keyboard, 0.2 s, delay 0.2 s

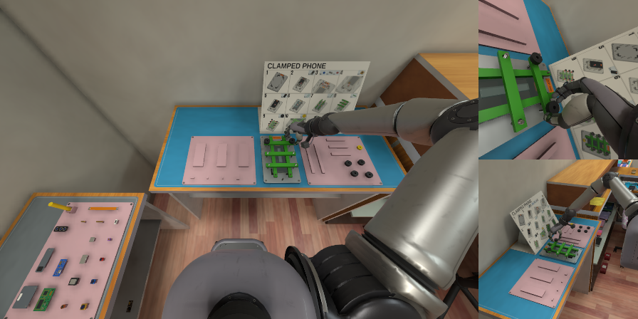R 224 544 424, 0 100 -1, -53 1 85, 30, tips 11 18 104, 20 60 105, 5 61 105, -9 34 51. Base. Head 0 59. Camera 603, 0 86 52, 100 0 0

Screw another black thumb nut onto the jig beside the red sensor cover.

> q23 x10 thumb 1 6 0 index 0 -4 0 middle 0 -5 0 ring 0 0 1
